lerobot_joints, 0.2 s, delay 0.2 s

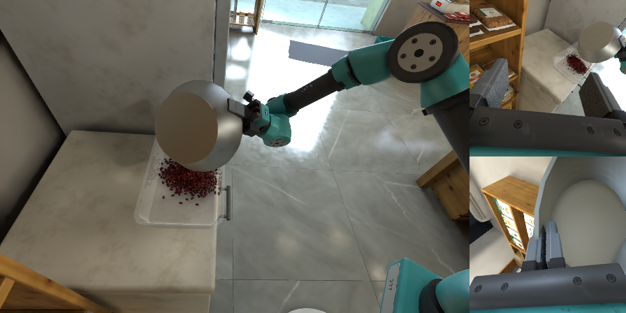R joints 16 49 91 118 91 93, 716 -209 274, 58 60 56, 59 16 -79, 3. L joints 31 -10 137 105 46 38, 411 327 383, 93 -32 -16, -31 -95 8, 94. Camera 473 215 656, 29 -59 -76, -84 -54 10
{"right_j1.pos": 15.5, "right_j2.pos": 49.5, "right_j3.pos": 91.1, "right_j4.pos": 118.3, "right_j5.pos": 91.2, "right_j6.pos": 93.5, "right_grip.pos": 3, "left_j1.pos": 30.9, "left_j2.pos": -10.0, "left_j3.pos": 136.6, "left_j4.pos": 105.4, "left_j5.pos": 45.9, "left_j6.pos": 38.5, "left_grip.pos": 100}

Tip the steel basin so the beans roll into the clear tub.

{"right_j1.pos": 13.3, "right_j2.pos": 45.6, "right_j3.pos": 87.9, "right_j4.pos": 112.6, "right_j5.pos": 82.9, "right_j6.pos": 89.0, "right_grip.pos": 0, "left_j1.pos": 30.9, "left_j2.pos": -10.0, "left_j3.pos": 136.6, "left_j4.pos": 105.4, "left_j5.pos": 45.9, "left_j6.pos": 38.5, "left_grip.pos": 100}
